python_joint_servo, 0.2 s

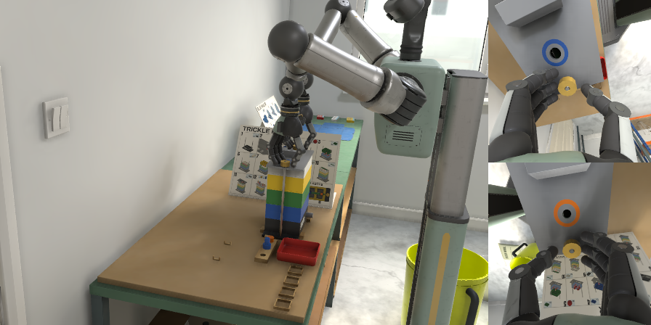R joints 136 21 -128 131 -49 22 -164, 391 -100 291, -1 0 -100, 100 -4 -1, 37, tips 0 -28 145, 23 26 147, 0 26 147, -23 26 147. L joints 119 31 -108 131 -72 17 166, 390 114 290, 0 0 -100, -92 40 0, 37, tips 0 28 145, 23 -26 147, 0 -27 146, -23 -26 146. Torso joints 774. Base. Camera 105 1603 739, 26 -92 -29, -96 -29 4
right.servo_j([2.375, 0.368, -2.227, 2.279, -0.861, 0.382, -2.871])
right.gripper.move(0.037)
right.move_thumb(0.000, -0.028, 0.145)
right.move_index(0.023, 0.026, 0.147)
right.move_middle(0.000, 0.026, 0.147)
right.move_ring(-0.023, 0.026, 0.147)
left.servo_j([2.083, 0.538, -1.886, 2.285, -1.254, 0.299, 2.889])
left.gripper.move(0.037)
left.move_thumb(0.000, 0.028, 0.145)
left.move_index(0.023, -0.026, 0.147)
left.move_middle(0.000, -0.027, 0.146)
left.move_ring(-0.023, -0.026, 0.146)
torso.move(0.774)
base.move(0.000, 0.000, 0.000)

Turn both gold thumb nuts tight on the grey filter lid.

right.servo_j([2.375, 0.369, -2.226, 2.279, -0.861, 0.382, -2.866])
right.gripper.move(0.036)
left.servo_j([2.084, 0.544, -1.885, 2.293, -1.251, 0.292, 2.890])
left.gripper.move(0.036)
left.move_ring(-0.023, -0.025, 0.146)
